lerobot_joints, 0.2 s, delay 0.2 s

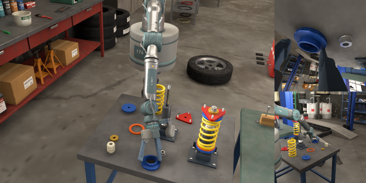R joints -25 101 34 -106 -14 91, 771 410 32, 48 48 -74, -71 71 0, 80. Torso joints 343. Base. Camera 1631 729 972, -76 -39 -53, -48 88 3
{"j1.pos": -25.0, "j2.pos": 100.7, "j3.pos": 34.4, "j4.pos": -105.6, "j5.pos": -14.1, "j6.pos": 91.1, "grip.pos": 89, "t1.pos": 343.1, "forward.pos": 0.0, "left.pos": 0.0, "turn_left.pos": 0.0}

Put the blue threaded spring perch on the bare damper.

{"j1.pos": -24.9, "j2.pos": 101.1, "j3.pos": 33.8, "j4.pos": -105.2, "j5.pos": -14.3, "j6.pos": 90.7, "grip.pos": 58, "t1.pos": 343.1, "forward.pos": 0.0, "left.pos": -0.1, "turn_left.pos": 0.0}
